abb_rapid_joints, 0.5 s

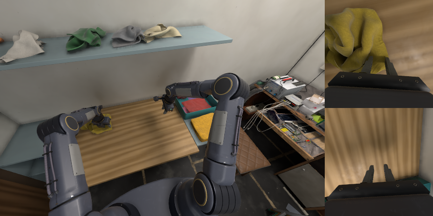R joints 12 44 18 86 -35 43 110, 588 -192 938, 23 15 -96, 97 -1 23, 29. L joints 5 70 -7 55 -12 42 -16, 674 247 798, 20 -6 -98, -26 -96 0, 35. Torso joints 557. Base. Camera 51 -22 1571, 65 -19 -73, -28 -96 0
T_ROB_R: MoveAbsJ [12.3,44.4,17.6,85.5,-34.5,42.7,110.0], vmax, fine, tool0;
T_ROB_R: g_MoveTo 28.7;
T_ROB_L: MoveAbsJ [5.5,70.3,-7.1,55.0,-12.4,41.5,-16.1], vmax, fine, tool0;
T_ROB_L: g_MoveTo 35.3;
Set_torso [557.3];
Set_base [0.0,0.0,0.0];

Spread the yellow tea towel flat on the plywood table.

T_ROB_R: MoveAbsJ [12.3,44.4,17.6,85.4,-34.5,42.7,109.9], vmax, fine, tool0;
T_ROB_L: MoveAbsJ [5.7,71.0,-7.0,54.4,-12.4,41.5,-16.3], vmax, fine, tool0;
T_ROB_L: g_MoveTo 27.4;
Set_base [0.1,0.0,0.0];
